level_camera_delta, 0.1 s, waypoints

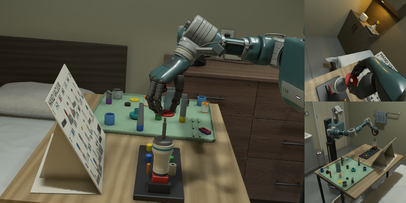R 62 359 1068, 0 100 -1, -84 0 -54, 28, tips 16 26 124, 24 67 124, 6 70 125, -11 43 57, -22 42 51. Base. Camera 615, 2 31 95, 100 -7 0

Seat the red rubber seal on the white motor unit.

R502520502501500497485t500507498i500499500m500496499r500500500l500500500 B499500499
